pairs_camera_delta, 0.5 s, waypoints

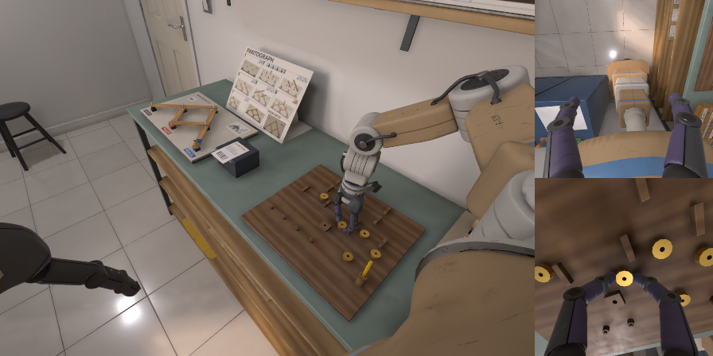R 217 132 762, 0 74 67, 30 64 -70, 22, tips 0 -19 147, 0 20 147. L -211 153 257, 0 75 67, 76 -43 48, 126, tips 0 75 146, 0 -74 147. Base. Head -40 42. Camera 636, 0 -74 -67

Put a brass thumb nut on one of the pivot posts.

R: position x=+0 y=+0 z=+0 grip=-17 thumb thumb_x=+0 thumb_y=+11 thumb_z=-5 index index_x=+0 index_y=-17 index_z=-7 | L: position x=+0 y=+0 z=+0 | head pan=+0.1 tilt=+0.0
